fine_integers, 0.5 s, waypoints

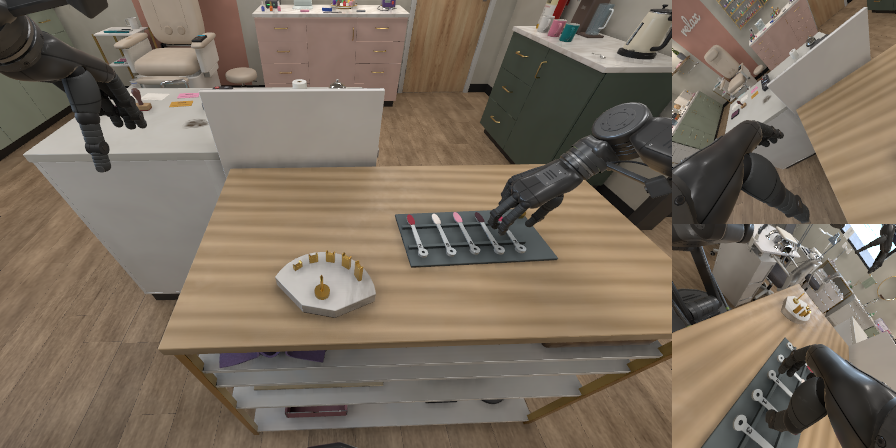R 469 -436 101, 10 1 -100, -9 100 0, 57, tips 15 10 124, 24 79 125, 6 84 125, -10 40 66, -21 39 60. L 500 237 320, 0 0 -100, -100 0 0, 96, tips 15 12 123, 21 -106 124, 4 -106 125, -13 -107 122, -28 -104 102. Camera 99 -12 517, 71 -9 -70, -13 -99 1
46941,-43561,10147,-1305,30408,67,5654,1518,996,12435,2384,7912,12533,600,8387,12536,-1010,3980,6622,-2102,3885,5999,49963,23705,31979,22210,-22216,-41,9600,1507,1200,12308,2109,-10564,12424,398,-10618,12530,-1253,-10690,12154,-2814,-10438,10221

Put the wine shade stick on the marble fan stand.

46914,-43589,7146,-1320,30403,66,2722,1513,2410,12440,2384,6831,12537,598,6747,12544,-1023,4013,6603,-2130,3883,6069,49968,23703,31953,22229,-22182,-33,9600,1507,1200,12308,2109,-10564,12424,398,-10618,12530,-1253,-10690,12154,-2814,-10438,10221
